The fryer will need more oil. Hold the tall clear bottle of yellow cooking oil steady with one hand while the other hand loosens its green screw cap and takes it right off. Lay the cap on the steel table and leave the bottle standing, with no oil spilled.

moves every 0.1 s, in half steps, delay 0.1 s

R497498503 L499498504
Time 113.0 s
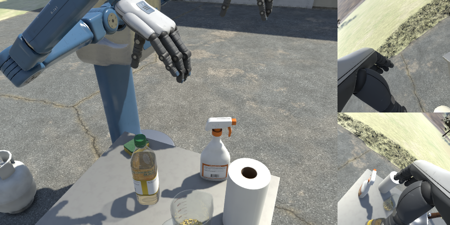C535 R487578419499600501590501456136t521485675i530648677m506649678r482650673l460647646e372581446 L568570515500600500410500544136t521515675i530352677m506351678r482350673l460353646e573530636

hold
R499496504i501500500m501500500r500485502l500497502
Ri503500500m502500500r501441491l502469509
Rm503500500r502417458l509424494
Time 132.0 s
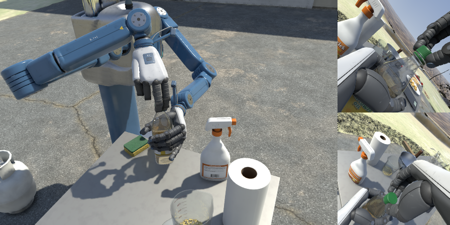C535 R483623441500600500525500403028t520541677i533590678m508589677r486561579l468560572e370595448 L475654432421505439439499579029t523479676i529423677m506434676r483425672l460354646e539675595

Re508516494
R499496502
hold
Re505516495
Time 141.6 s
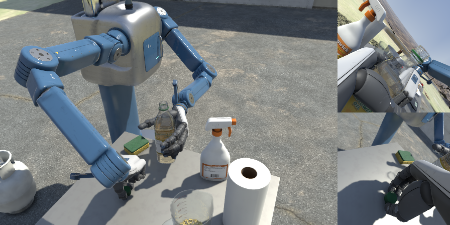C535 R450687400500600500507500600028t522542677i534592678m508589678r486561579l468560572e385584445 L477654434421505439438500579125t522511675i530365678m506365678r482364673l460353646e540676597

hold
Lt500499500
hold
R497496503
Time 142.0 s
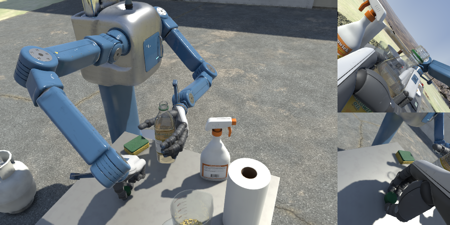C535 R450687400500600500506500600028t521542677i534592678m508589678r486561579l468560572e385584445 L477654434421505439438500579125t522511675i530365678m506365678r482364673l460353646e540676597

hold
hold
Lt501500500
Rt501510497i499495498m500495498 Li500496500m500497500r500496500
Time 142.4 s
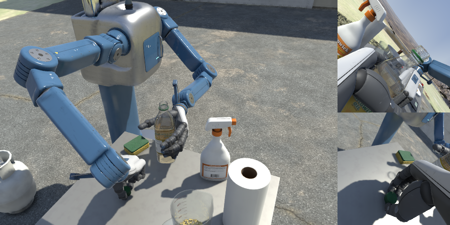C535 R450687400500600500506500600028t521542677i534591678m508589678r486561579l468560572e384584445 L477654434421505439438500579125t522511675i530365678m506365678r482364673l460353646e540676598

R498498506t500503499i500498499m500498499 Li500493500m500493500r500493500
R498500506t500499500i500501500m500501500 Li500495501m500490500r500491500
Li500491499m500490500r500490500
Ri500501500m500501500 Lt500499500
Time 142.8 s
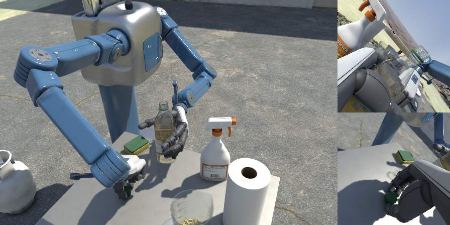C535 R450687400500600500506500600030t521540677i534593678m508591678r486561579l468560572e384584445 L477654434421505439438500579134t523512675i530357679m506356678r482355673l460353646e540676598

Rt500499500i500501500m500501500
Rt500497500i500503500m500503500 Lt499499500
Rt500492500i499507500m500508500r501498503l500498503 Lt499499501
Rt500487500i499512500m500512500r501498505l500499505 Lt499500500
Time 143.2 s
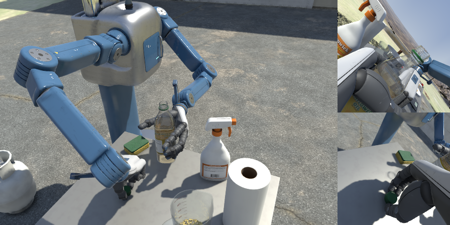C535 R450687400500600500506500600033t521539676i534594678m508593678r486561579l468560572e384584445 L477654434421505439438500579136t522511675i530354678m505351678r482350673l460353646e540676598

Rt500487500i499513500m500509500r500497510l501497508
Rt500490500i500510500l501499504 Lt500499500
Ri500506500m501502500r499500505l502497505
R499498504t500500501m501501500r500499505l501498506
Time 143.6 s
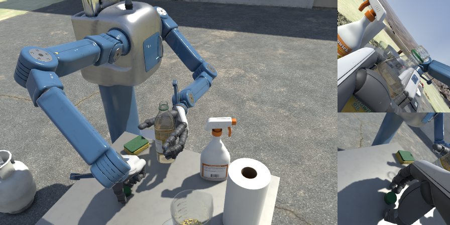C535 R450687400500600500506500600059t521526676i533607677m508603678r486558589l469557579e385584445 L477654434421505439438500579136t522511675i530354678m505351678r482350673l460353646e540676598

Rt500504500i501497500l501499505
hold
Rt500504500
Rt500502500i500501500
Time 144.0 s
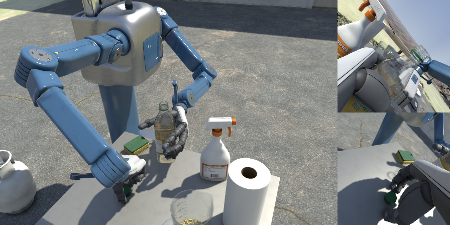C535 R450687400500600500506500600056t521527677i534606677m509604678r486557593l470555585e385584445 L477654434421505439438500579136t522511675i530354678m505351678r482350673l460353646e540676598

Rt500506499i499498500m500497499r500501499l500500498
Rt501512498i499496500m499494499r500500496l501500496
Rt501513498i499494500m499493499
Rt501510498i500494499r500500496l501501496
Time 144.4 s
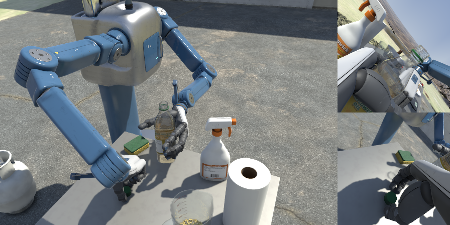C535 R450687400500600500506500600044t522536675i533604678m509599677r486557591l470555582e385584445 L477654434421505439438500579136t522511675i530354678m505351678r482350673l460353646e540676598

Rt499491502i501500501m500505502r500500503l500500503 Lt501500500
Rm501507502r500500503l500499503
Ri500503501l500500503
Ri500503500r499500502l500500502
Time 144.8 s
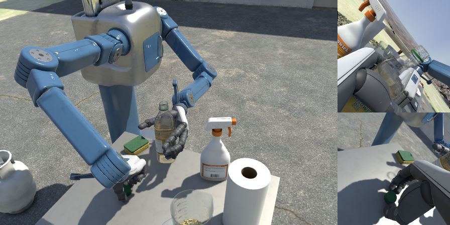C535 R450687400500600500506500600049t521532677i534601678m509602678r486557592l470555583e385584445 L477654434421505439438500579136t523511675i530354678m505351678r482350673l460353646e540676598

Rt500497500i500503500m500501500
Rt500497500 Lt499499500
hold
Rt500498500
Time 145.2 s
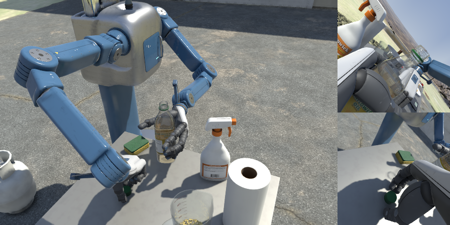C535 R450687400500600500506500600052t521530677i534603678m509603678r486557594l470555585e385584445 L477654434421505439438500579136t522511675i530354678m505351678r482350673l460353646e540676598

hold
Rm500501500
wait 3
Ri500501501
Rt500500501
Rt500501500
Ri500501500
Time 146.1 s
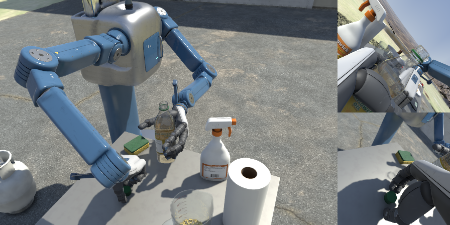C535 R450687400500600500506500600054t521528677i534603679m509604678r486557594l470555585e385584445 L477654434421505439438500579136t522511675i530354678m505351678r482350673l460353646e540676598

Rm500499500
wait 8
Ri500501500
hold
hold
hold
hold
hold
hold
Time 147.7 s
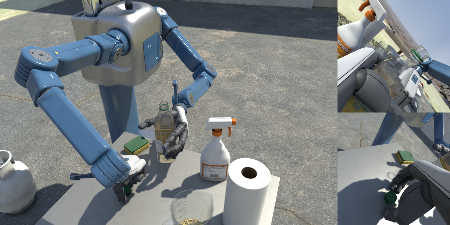C535 R450687400500600500506500600052t521530677i534603678m509603678r486557594l470555585e385584445 L477654434421505439438500579136t522511675i530354678m505351678r482350673l460353646e540676597

R497496503
R497482503t500501500
R499462504
R498438506t500500501i500499500e503478505
R498422506t500499500e504468507
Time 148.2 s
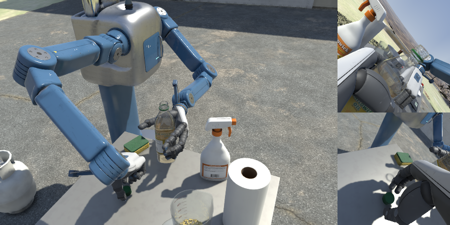C535 R450682400500600500506500600052t521530677i534604678m509603678r486557594l470555585e384583446 L477654433421506439438500579136t522511675i530354678m505351678r482350673l460353646e540676597

R498412506e506464510
R497412503e508468508
R497422503e511474507
R499436504e512480503
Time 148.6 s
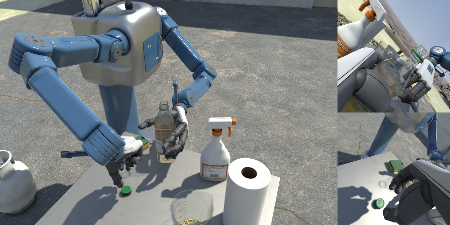C535 R450664400501600499506501600052t521529677i534603678m509603678r486557594l470555585e382574449 L477654434421505439438500579136t522511675i530354678m505351678r482350673l460353646e540676598

R499464504e513492499
R497486503
hold
hold
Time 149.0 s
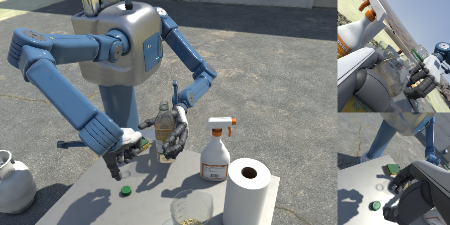C535 R450657400500600500506500600052t521529677i534603678m509603678r486557594l470555585e382571450 L477654434421505439438500579136t522511675i530354678m505351678r482350673l460353646e540676597

hold
hold
Lt501500500
hold
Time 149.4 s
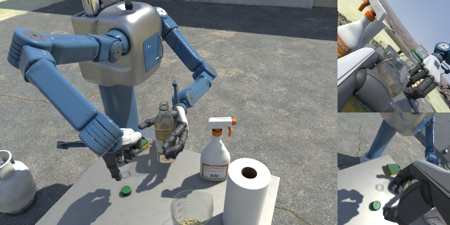C535 R450657400500600500506500600052t521529677i534603678m509603678r486557594l470555585e382571450 L477654434421505439438500579136t522511675i530354678m505351678r482350673l460353646e540676597

hold
hold
hold
Lt499499500
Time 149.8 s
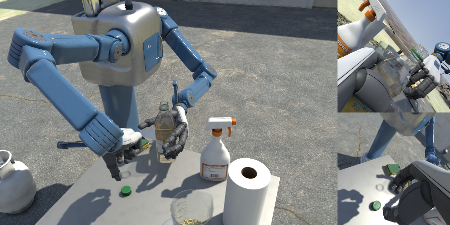C535 R450657400500600500506500600052t521529677i534603678m509603678r486557594l470555585e382571450 L477654434421505439438500579136t523511675i530354678m505351678r482350673l460353646e540676597

hold
hold
L499498504
L500498508
L503498511
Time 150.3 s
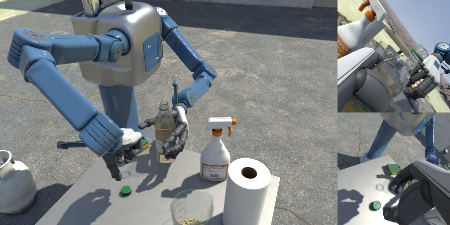C535 R450657400500600500506500600052t521529677i534603678m509603678r486557594l470555585e382571450 L477654434421505439438500579136t522511675i530354678m505351678r482350673l460353646e540676598

L507496512
L509496513
L511498513
L508498510
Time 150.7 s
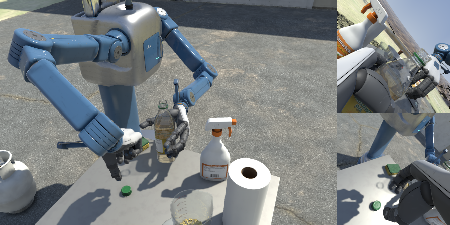C535 R450657400500600500506500600052t521529677i534603678m509603678r486557594l470555585e382571450 L479654436421505438438500579136t522511675i530354678m505351678r482350673l460353646e542677599

Lt499504501
Lt499505501
L497496503
hold
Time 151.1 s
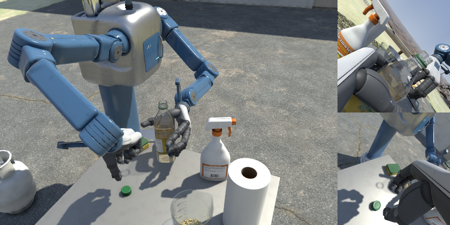C535 R450657400500600500506500600052t521529677i534603678m509603678r486557594l470555585e382571450 L480654437421505439439500579136t521515675i530354678m505351678r482350673l460353646e543676600

hold
hold
Lt501500500
hold
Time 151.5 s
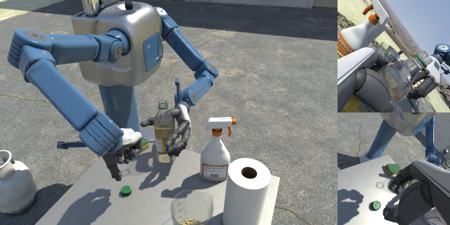C535 R450657400500600500506500600052t521529677i534603678m509603678r486557594l470555585e382571450 L480654437421505439439500579136t521516675i530354678m505351678r482350673l460353646e543677600

Lt501499500
hold
hold
Lt500499500
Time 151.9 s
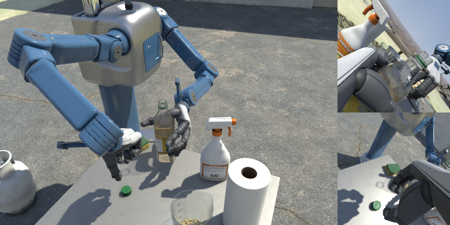C535 R450657400500600500506500600052t521529677i534603678m509603678r486557594l470555585e382571450 L480654437421505439438500579136t522516675i530354678m505351678r482350673l460353646e543677600

hold
Lt500498500
Lt500496501
Lt500495501
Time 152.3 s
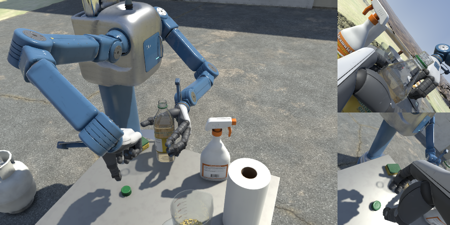C535 R450657400500600500506500600052t521529677i534603678m509603678r486557594l470555585e382571450 L480654437421505439438500579136t522515674i530354678m505351678r482350673l460353646e543677600

hold
hold
hold
hold
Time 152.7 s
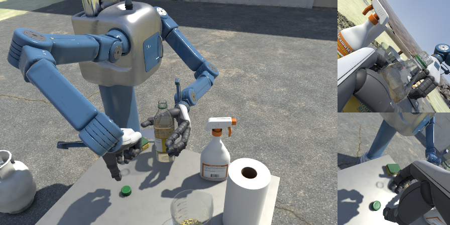C535 R450657400500600500506500600052t521529677i534603678m509603678r486557594l470555585e382571450 L480654437421505439438500579136t522511675i530354678m505351678r482350673l460353646e543677600

hold
hold
hold
hold
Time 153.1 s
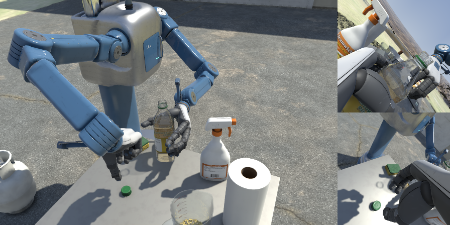C535 R450657400500600500506500600052t521529677i534603678m509603678r486557594l470555585e382571450 L480654437421505439438500579136t522511675i530354678m505351678r482350673l460353646e543677600

hold
hold
hold
hold
